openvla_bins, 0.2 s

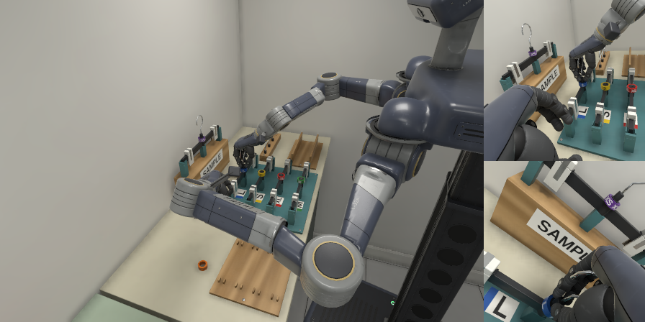R 5 11 1094, -4 83 55, -93 -23 28, 5, tips 15 35 124, 21 55 126, 4 55 125, -13 49 122, -27 51 109. L -35 98 810, 46 52 72, 29 68 -68, 38, tips 15 -20 124, 24 -73 125, 6 -73 126, -10 -40 66, -22 -39 59. Base. Camera 698, -3 -85 -52

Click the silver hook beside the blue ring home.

128 128 128 128 128 128 0 127 126 129 129 129 129 128 128 128 128 128 128 128 128 128 128 128 128 128 128 128 101 128 128 128 128 128 128 128 128 128 128 128 128 128 128 128 128 128 128
